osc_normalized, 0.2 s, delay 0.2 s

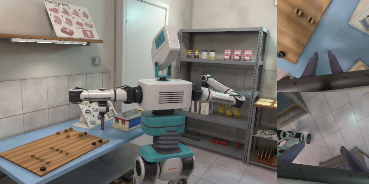R 220 -439 172, 0 0 -100, 0 -100 0, 128. L 320 354 57, 0 0 -100, 99 -17 0, 35. Base. Camera -1252 620 635, 93 -32 -19, -32 -95 3

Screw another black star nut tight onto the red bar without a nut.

[0.000, 0.000, 0.000, 0.000, 0.000, 0.000, -1.00, -0.002, 0.003, -0.001, 0.000, 0.000, 0.000, 0.45, -0.197, -0.006, 0.089]
